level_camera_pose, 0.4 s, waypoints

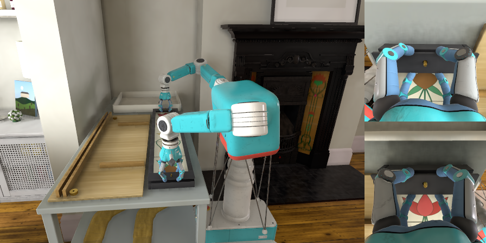R -117 516 1572, 0 100 -1, 77 0 -64, 59, tips 0 -35 122, 35 0 122, 0 37 122, -38 0 122. L -40 515 759, 1 100 -1, -63 0 -77, 58, tips 0 34 122, 35 0 122, 0 -38 122, -38 0 122. Base. Camera 562, 0 36 93, 100 0 0
R471629643500600499577500436059t500500500i500500500m500500500r500500500 L490629440501600499437500423058t500500500i500500500m500500500r500500500 B500500500

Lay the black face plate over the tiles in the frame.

R471629643500600500577500436044t500532485i456502474m498455474r546502474 L490629440501600499437500423044t500469485i457498475m497546474r546498474
